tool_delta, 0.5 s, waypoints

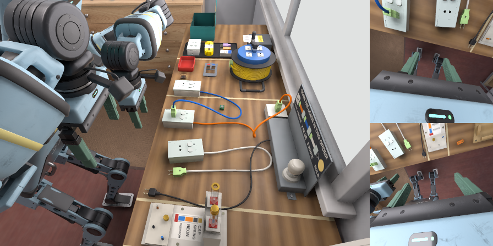R -177 320 279, 0 100 0, -13 0 -99, 110. L -161 479 492, 5 100 -2, -12 -2 -99, 60. Base. Camera 634, -4 72 69, 100 5 0

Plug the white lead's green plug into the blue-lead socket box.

R500500500 L500500500 B481423500
